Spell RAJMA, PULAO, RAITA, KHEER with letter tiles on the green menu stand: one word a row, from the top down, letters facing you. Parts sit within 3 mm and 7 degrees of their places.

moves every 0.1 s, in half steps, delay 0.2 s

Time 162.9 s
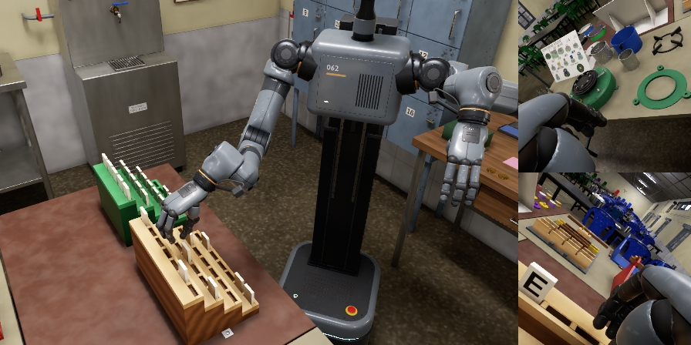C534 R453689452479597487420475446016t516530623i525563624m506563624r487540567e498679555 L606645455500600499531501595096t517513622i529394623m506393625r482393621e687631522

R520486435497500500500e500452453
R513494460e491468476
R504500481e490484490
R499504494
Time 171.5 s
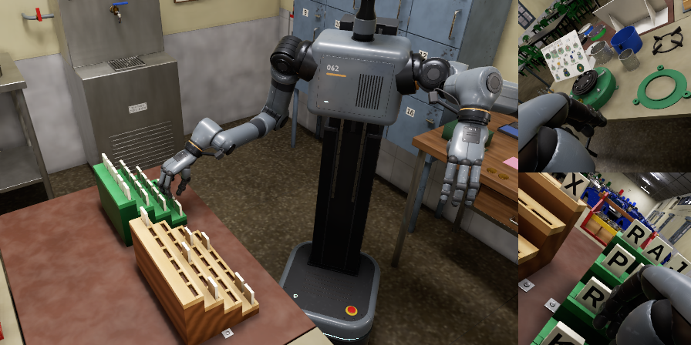C534 R437717535482597486421477443017t516530623i525563625m506563624r487540566e514695627 L606645455500600499531501595096t517513622i529394623m506393625r482393621e687631522

R562500406e488514442
R562500406e485510439
R563500408500500500500e479506437
R562500409e484506431
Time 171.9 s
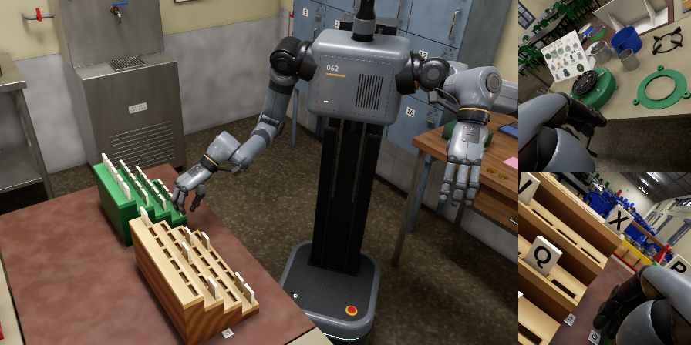C534 R452717513481597486420476444017t516530623i525563625m506563624r487540566e511698614 L606645455500600499531501595096t517513622i529394623m506393625r482393621e687631522

R561500408499500502500e484502428
R561498408e483498425
R561498408500500500500e480492423
R562500409500502500500e484486418
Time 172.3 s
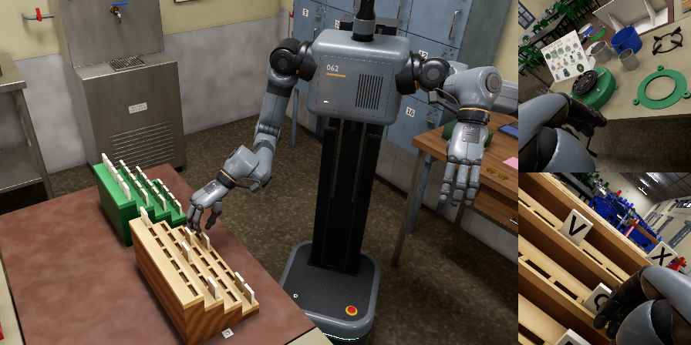C534 R466717492479597486420475445017t516530623i525563625m506563624r487540566e507698599 L606645455500600499531501595096t517513622i529394623m506393625r482393621e687631522

R561500411e485480416
R562500409e489478414
R557498413500500500500e493474415
R552498424e496470425
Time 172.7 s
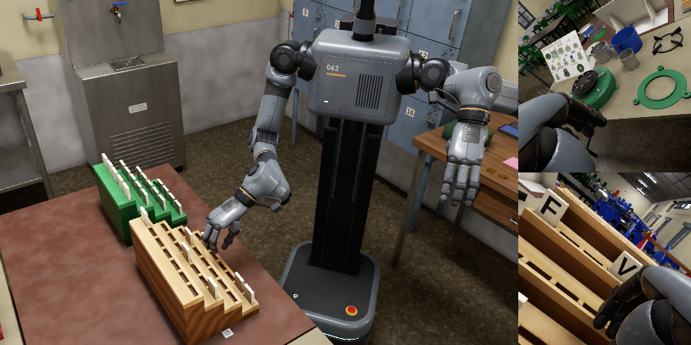C534 R479718472479597487420475446017t516530623i525563625m506563624r487540566e504694580 L606645455500600499531501595096t517513622i529394623m506393625r482393621e687631522

R542500439e495472439
R526502462497500500500e493480462
R510504483e491488481
R504504495e495494494
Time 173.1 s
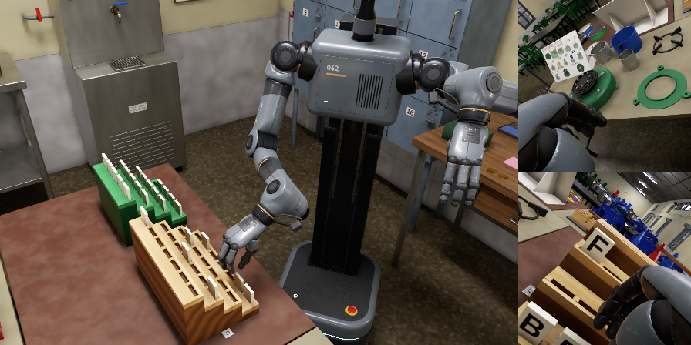C534 R488718458478597487420474446017t516530623i525563625m506563624r487540566e503688566 L606645454500600499531501595096t517513622i529394623m506393625r482393621e687631522

R500504500
hold
hold
hold
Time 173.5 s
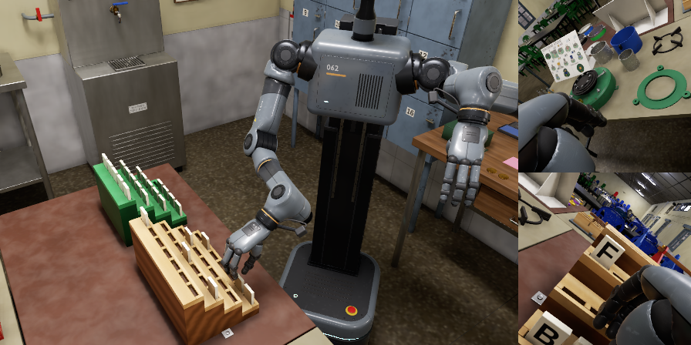C534 R488719457478597486420474446017t516530623i525563625m506563624r487540566e502687566 L606645455500600499531501595096t517513622i529394623m506393625r482393621e687631522

R502514501
R502526501501500498500t500502500i500497500m500498500
R500530500t500504500i500495500m500495500
R500526500
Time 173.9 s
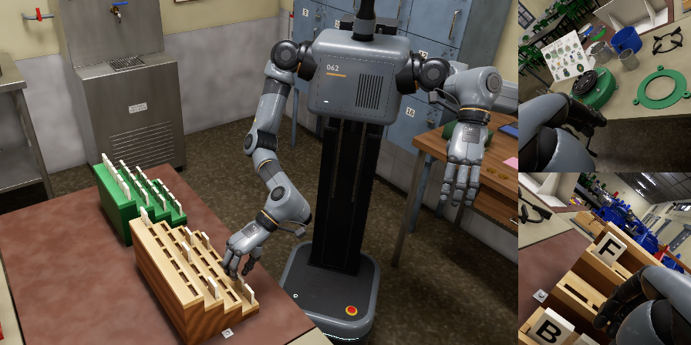C534 R488721458478597486420474446016t516530623i525563625m506563624r487540566e502688566 L606645455500600499531501595096t517513622i529394623m506393625r482393621e687631522

R500518500t500503501i500495500m500495500
Rt500503501i500495500m500495500
Rt500504500i500495500m500495500
R500496500t501500500i500499500m500497500
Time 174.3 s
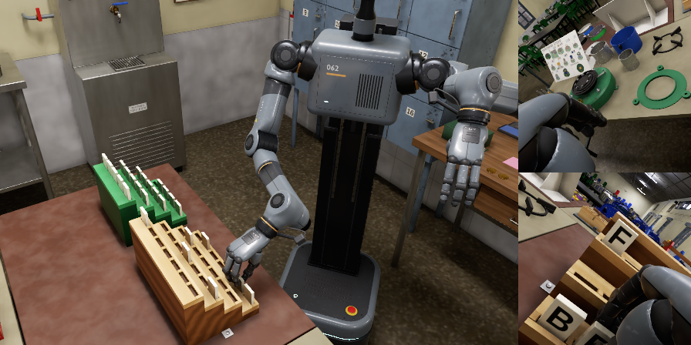C534 R488725458479597487420475446007t516533624i524557625m506557625r487540566e503688566 L606645455500600499531501595096t517513622i529394623m506393625r482393621e687631522

R500490500t502515495i499493497m500494497r500500499
R500480500t504529488i499487494m500489493r500500497
R499462502t505539480i499481491m500484490
R495448506r500500497
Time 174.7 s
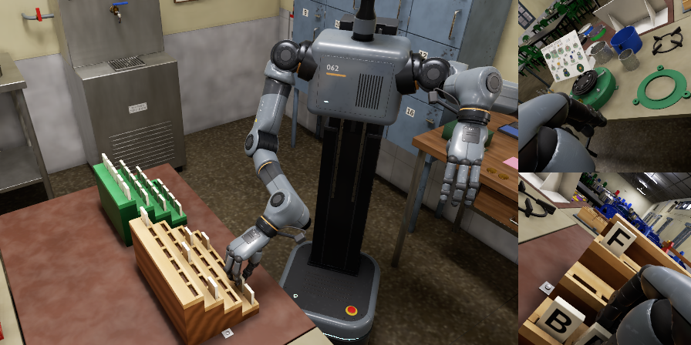C534 R488723458479597487420475446003t516535624i524555624m506554624r487540565e503688566 L606645455500600499531501595096t517513622i529394623m506393625r482393621e687631522

R486448522m500484491r500500497
R473454540r500500497
R460470560r500500497e466512552
R450488575
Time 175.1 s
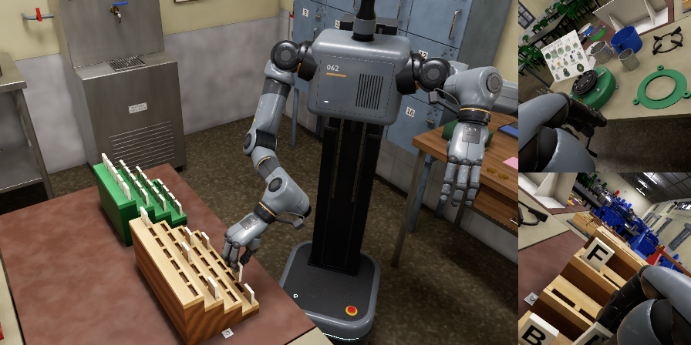C534 R486712462479597486420475446002t516536623i524555624m506554624r487540561e500689569 L606645454500600499531501595096t517513622i529394623m506393625r482393621e687631522

R442496584r500501497
R443496587501498498500
R444496586
R444498586i498481491r500501499
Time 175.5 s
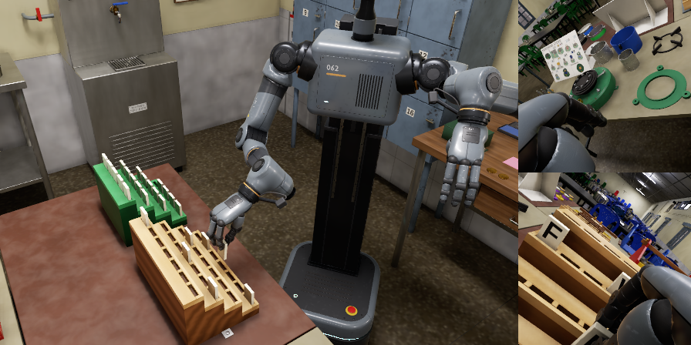C534 R474710480480597486420475445002t516536623i524555624m506554624r487541558e493692587 L606645455500600499531501595096t517513622i529394623m506393625r482393621e687631522

R441498586e474492588
R441496586
R443496587
R444496586501498498500
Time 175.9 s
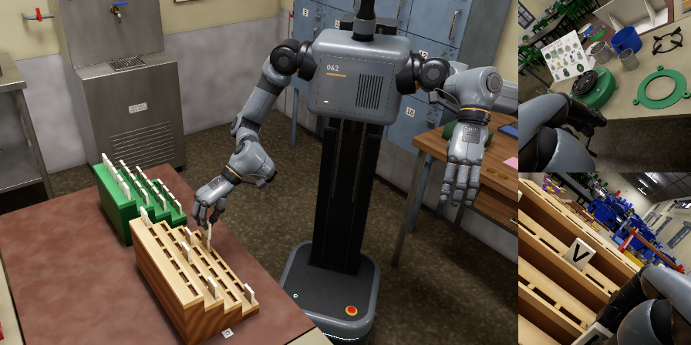C534 R460709501480597486420476445002t516536623i524555624m506554624r487542557e488691606 L606645455500600499531501595096t517513622i529394623m506393625r482393621e687631522

R443496587
R443496587e496468589
R441496586
R441496586
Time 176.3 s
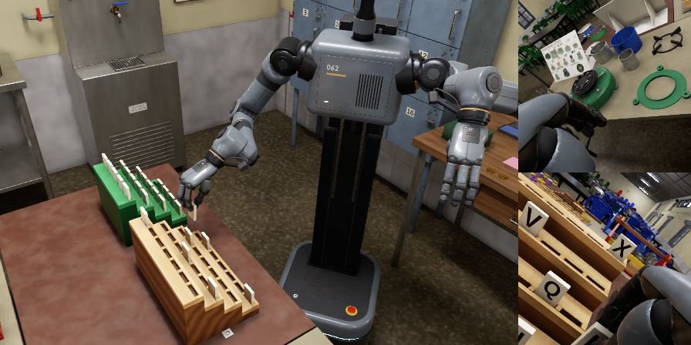C534 R448708520481597486421477444002t516536623i524555624m506554624r487542557e487685626 L606645455500600499531501595096t517513622i529394623m506393625r482393621e687631522

R443498587
R444496586500500500500
R444496586
R444496586501498498500
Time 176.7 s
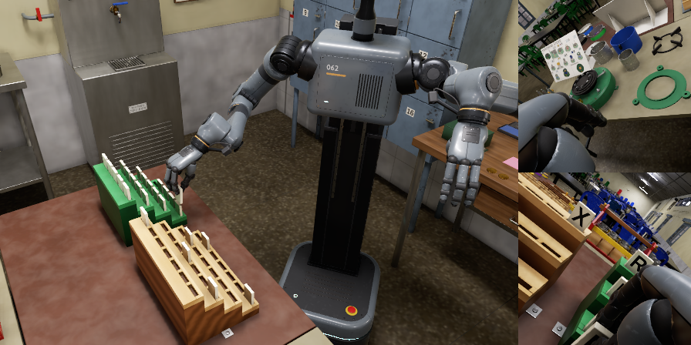C534 R435707539481597486421477444002t516536623i524555624m506554624r487542557e490677643 L606645455500600499531501595096t517513622i529394623m506393625r482393621e687631522

R441498586e513450560
R441496586e512450554
R444496586e514452548
R446500582
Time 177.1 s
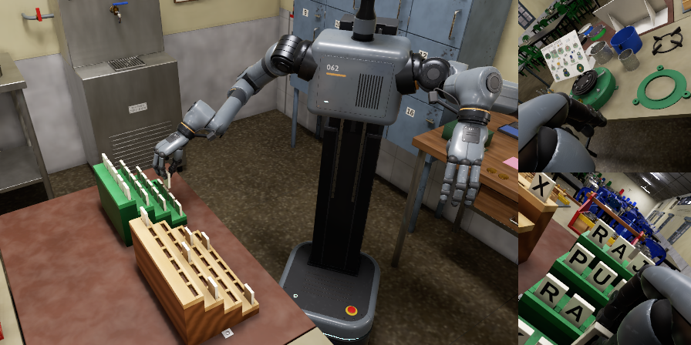C534 R423707559482598487421478443002t516536623i524555624m506554624r487542557e494667656 L606645455500600499531501595096t517513622i529394623m506393625r482393621e687631522

R452512571500500500500
R463526557
R475542537
R487552518
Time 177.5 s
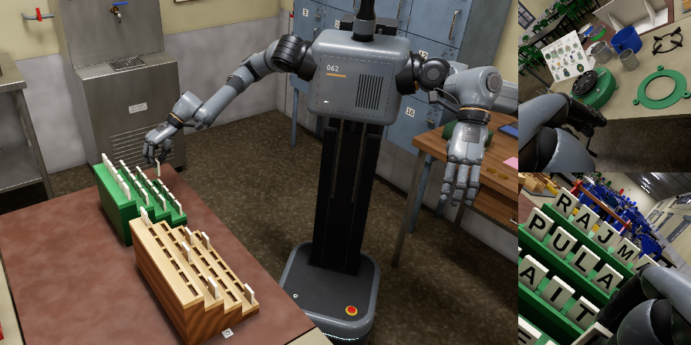C534 R414709572483598486421478442002t516536623i524555624m506554624r487542557e496659663 L606645455500600499531501595096t517513622i529394623m506393625r482393621e687631522

R495546506
R499534502
R501518498
hold
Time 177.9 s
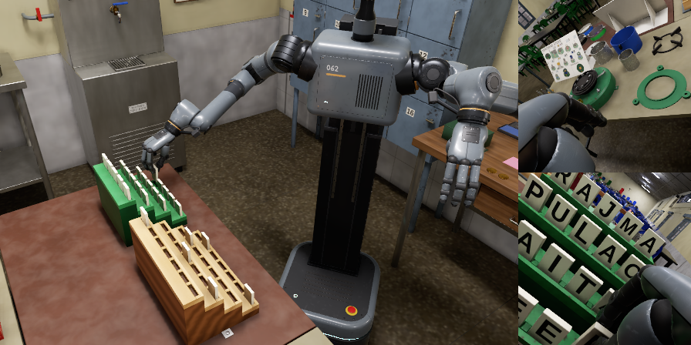C534 R412719575483598487421478443002t516536623i524555624m506554624r487542557e498663661 L606645455500600499531501595096t517513622i529394623m506393625r482393621e687631522

Rt507536482r500501499
hold
hold
R498506499502502497500
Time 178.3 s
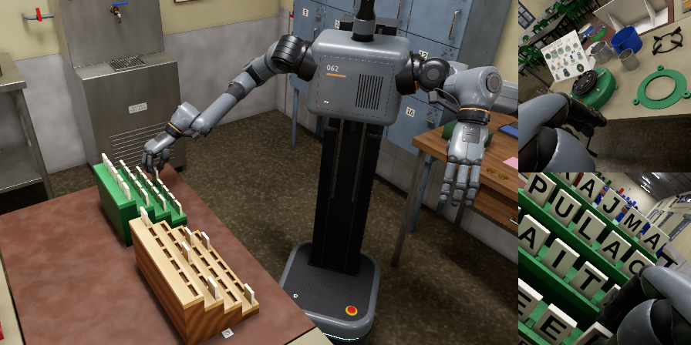C534 R413720574483598487421478443002t516536623i524555624m506554624r486543556e498664661 L606645455500600499531501595096t517513622i529394623m506393625r482393621e687631522

R498512499504504495500
R498514499
R500516500
R500518500
